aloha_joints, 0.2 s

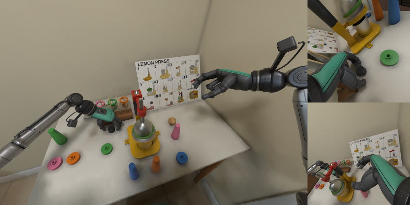R joints 18 38 17 124 85 -80 42, 452 -200 293, -6 83 -56, 100 7 -1, 53, tips 15 13 125, 23 80 125, 6 80 125, -10 40 66, -21 39 59. L joints 45 43 -41 85 86 -76 -64, 505 187 20, -1 1 -100, -7 100 1, 54, tips 14 -13 125, 24 -81 125, 6 -81 125, -10 -40 66, -21 -39 60. Torso joints 228. Base. Camera 150 -7 524, 73 -7 -68, -8 -100 1
[0.788, 0.747, -0.707, 1.487, 1.501, -1.334, -1.118, 0.56, 0.014, -0.013, 0.125, 0.024, -0.081, 0.125, 0.006, -0.081, 0.125, -0.010, -0.040, 0.066, -0.021, -0.039, 0.060, 0.313, 0.670, 0.296, 2.163, 1.476, -1.400, 0.729, 0.55, 0.015, 0.013, 0.125, 0.023, 0.080, 0.125, 0.006, 0.080, 0.125, -0.010, 0.040, 0.066, -0.021, 0.039, 0.059, 0.228, 0.000, 0.000, 0.000]

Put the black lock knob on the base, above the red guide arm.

[0.785, 0.749, -0.707, 1.491, 1.500, -1.332, -1.117, 0.49, 0.015, -0.020, 0.125, 0.024, -0.076, 0.125, 0.006, -0.076, 0.125, -0.010, -0.040, 0.066, -0.021, -0.039, 0.060, 0.313, 0.670, 0.296, 2.163, 1.476, -1.400, 0.729, 0.55, 0.015, 0.012, 0.125, 0.023, 0.081, 0.125, 0.006, 0.080, 0.125, -0.010, 0.040, 0.066, -0.021, 0.040, 0.058, 0.228, 0.000, 0.000, 0.000]
